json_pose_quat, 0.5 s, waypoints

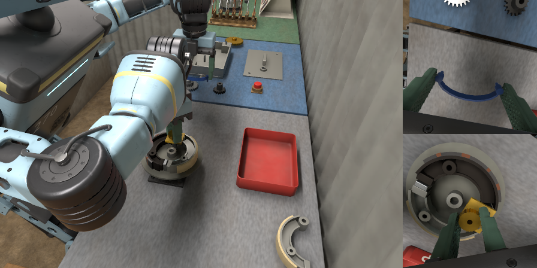R 436 -16 88, 1 0 -100, -69 73 -1, 26. L 436 215 131, 0 0 -100, 100 -1 0, 86. Base. Camera 607 -519 548, -15 74 -66, 98 21 1
{"right": {"position": [0.436, -0.016, 0.088], "rotation": [0.003, -0.370, 0.929, -0.003], "gripper": 0.026}, "left": {"position": [0.436, 0.215, 0.131], "rotation": [0.001, -0.709, -0.705, 0.000], "gripper": 0.086}, "base": [0.000, 0.000, 0.000]}

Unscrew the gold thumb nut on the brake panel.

{"right": {"rotation": [0.003, -0.004, 1.000, -0.006], "gripper": 0.041}, "left": {"gripper": 0.080}}
